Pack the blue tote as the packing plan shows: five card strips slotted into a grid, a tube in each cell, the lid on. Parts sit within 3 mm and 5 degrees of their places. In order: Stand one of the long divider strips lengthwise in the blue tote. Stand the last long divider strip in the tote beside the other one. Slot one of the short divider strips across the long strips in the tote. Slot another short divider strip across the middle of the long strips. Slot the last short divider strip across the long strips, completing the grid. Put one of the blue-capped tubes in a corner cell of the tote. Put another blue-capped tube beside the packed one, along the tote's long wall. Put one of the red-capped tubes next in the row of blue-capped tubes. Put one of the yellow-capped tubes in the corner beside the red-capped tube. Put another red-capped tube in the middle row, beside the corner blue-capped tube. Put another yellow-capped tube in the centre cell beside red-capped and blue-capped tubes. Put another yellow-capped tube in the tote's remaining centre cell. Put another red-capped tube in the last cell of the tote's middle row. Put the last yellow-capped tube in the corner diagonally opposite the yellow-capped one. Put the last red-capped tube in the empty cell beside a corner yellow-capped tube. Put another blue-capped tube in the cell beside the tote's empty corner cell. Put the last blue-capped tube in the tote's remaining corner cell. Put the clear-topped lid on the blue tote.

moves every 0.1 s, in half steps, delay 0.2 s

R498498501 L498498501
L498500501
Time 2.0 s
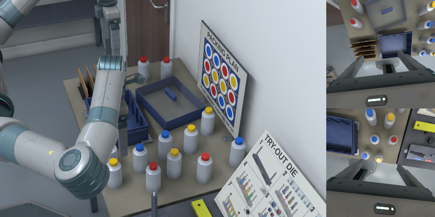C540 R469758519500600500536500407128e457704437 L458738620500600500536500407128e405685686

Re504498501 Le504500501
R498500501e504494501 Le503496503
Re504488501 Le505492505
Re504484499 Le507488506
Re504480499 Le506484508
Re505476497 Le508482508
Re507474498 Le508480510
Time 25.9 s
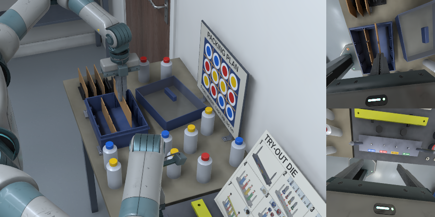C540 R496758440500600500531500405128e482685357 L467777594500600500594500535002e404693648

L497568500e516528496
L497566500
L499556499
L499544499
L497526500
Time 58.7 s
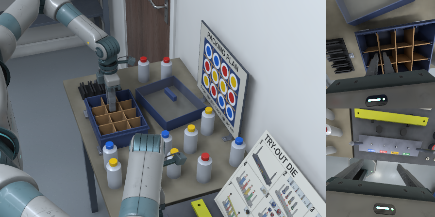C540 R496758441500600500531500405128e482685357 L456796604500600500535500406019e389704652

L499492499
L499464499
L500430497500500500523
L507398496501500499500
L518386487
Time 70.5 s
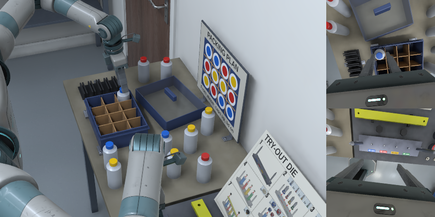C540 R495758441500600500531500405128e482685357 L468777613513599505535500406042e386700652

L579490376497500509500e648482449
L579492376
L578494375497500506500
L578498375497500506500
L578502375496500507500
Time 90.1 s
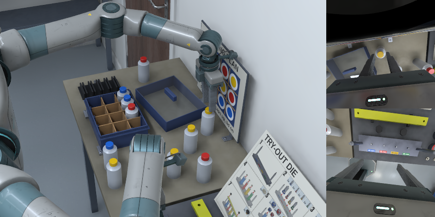C540 R496758440500600500531500405128e482685357 L547777586507600503535500406042e459701607

hold
hold
L497498503
hold
L497498503
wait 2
L496512501
L494526503
L494534503
L496534501
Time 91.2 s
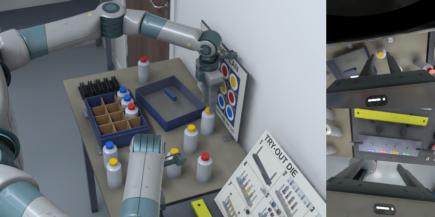C540 R496758440500600500531500405128e482685357 L547778587508600503535500406042e459701607

L497526500
L496516499
L497506500
hold
hold
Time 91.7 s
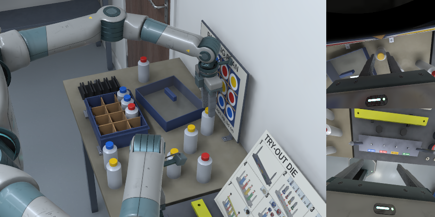C540 R496758440500600500531500405128e482685357 L547784587507600503535501406042e459705607

L496500501500500500478
hold
hold
L497498500
L497484500
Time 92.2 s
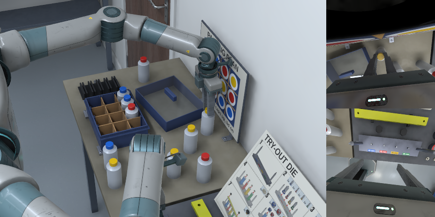C540 R496758440500600500531500405128e482685357 L546784587507600503535501406025e459705607

L497458500
L497426500
L496396501
L496376501
L496364501e503424489
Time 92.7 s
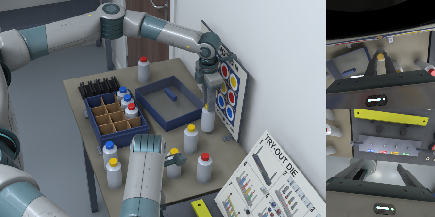C540 R496758440500600500531500405128e482685357 L547778587508600503535501406024e459702607

L477374497499500501500
L446396492
L409428490
L381454487
L364474485
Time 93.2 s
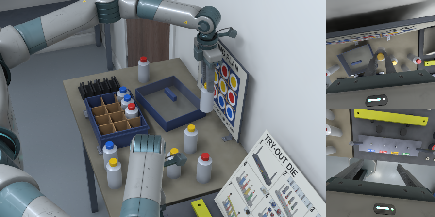C540 R496758440500600500531500405128e482685357 L543754586508600503535500406024e457689609

L357486481
L355494479
L355498479
L354502481e422494560
L354504481
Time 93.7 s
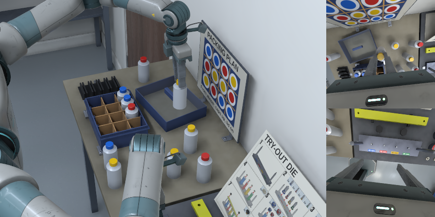C540 R496758440500600500531500405128e482685357 L517750583508600503535500406024e441684625

L358508482
L368512480
L389516484
L415522487
L442520491
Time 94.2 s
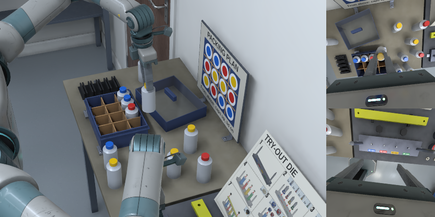C540 R496758440500600500531500405128e482685357 L490751579508600503535500406024e425683636

hold
L484506499
L493502499
hold
hold
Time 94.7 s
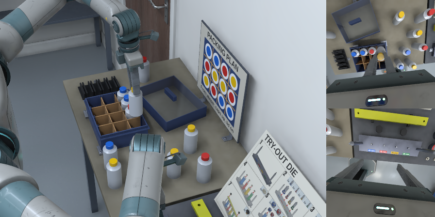C540 R496758440500600500531500405128e482685357 L481754578507600503535500406024e420685640

hold
hold
hold
L499500499
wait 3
L499512501
L499530501
L497554503e504524501
L497572503
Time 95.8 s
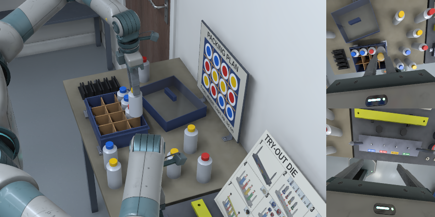C540 R496758440500600500531500405128e482685357 L481755577507600503535500406024e420686640

L497586503
L497592500
L497592500
L499588499
L497574500
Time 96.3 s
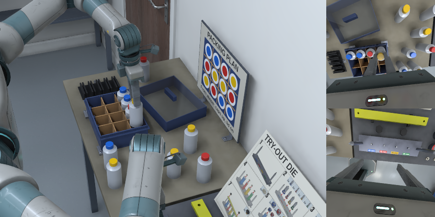C540 R496758440500600500531500405128e482685357 L481769578507600503535500406024e421693640

L497556500
L497534500
Le504506499
hold
hold
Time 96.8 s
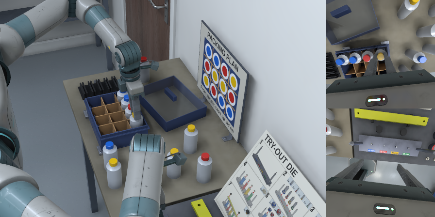C540 R496758440500600500531500405128e482685357 L481783578507600503535500406024e422701640

hold
hold
L497500500500500500517
hold
hold
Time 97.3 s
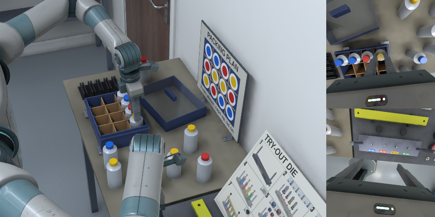C540 R496758440500600500531500405128e482684357 L481783577507600503535500406024e423700640

hold
L497492500
L501470499
L508446491
L535442470
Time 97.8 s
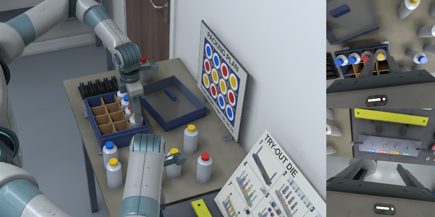C540 R496758440500600500531500405128e482684357 L481783577507600503535500406041e423700640

L562452445499500501500
L584470425499500504500
L596480415
L601488411499500504500e609492411
L599492410
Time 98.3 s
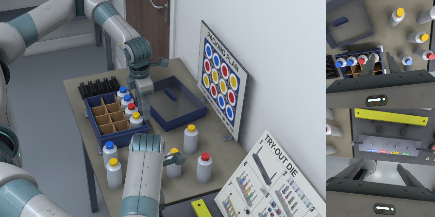C540 R496758440500600500531500405128e482684357 L491774569506600502535500406041e431696634

L599492410499500501500
L599496410499500501500
L601498411499500501500
L602500412497500503500
L602502412
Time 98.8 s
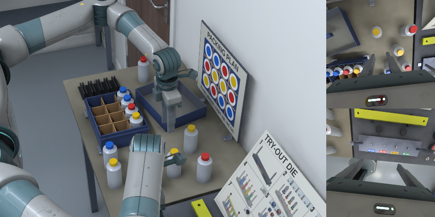C540 R496758440500600500531500405128e482684357 L511773551503600502535501406041e452695616

L601506414499500501500
L592508420
L581512428499500501500
L563514444
L546516458
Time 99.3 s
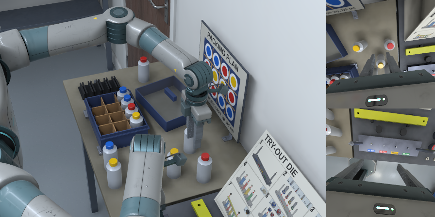C540 R496758440500600500531500405128e482684357 L532774534500600501535501406041e467698593

L528512477
hold
hold
L499500501
hold
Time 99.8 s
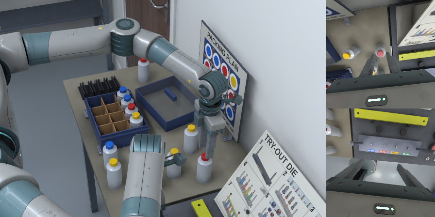C540 R496758440500600500531500405128e482684357 L539777527499600500535501406041e473701580

hold
hold
hold
L496498504
hold
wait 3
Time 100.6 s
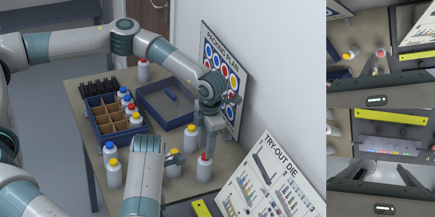C540 R496758440500600500531500405128e482684357 L540777528500600500535500406041e473701580

L497510500
L497524500
L496534499
L497534500
L497526500
L497516503
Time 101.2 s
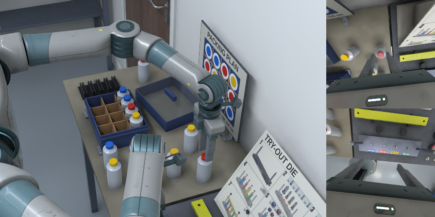C540 R496758440500600500531500405128e482684357 L540781527500600500535501406041e473703580

hold
hold
hold
L496498501500500500479
hold
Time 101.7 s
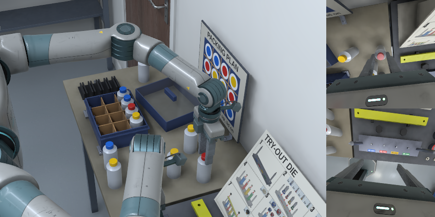C540 R496758440500600500531500405128e482684357 L540784527500600500535500406041e473705579

L497498500
hold
L497484500
L496456501
L496422501
L496390501
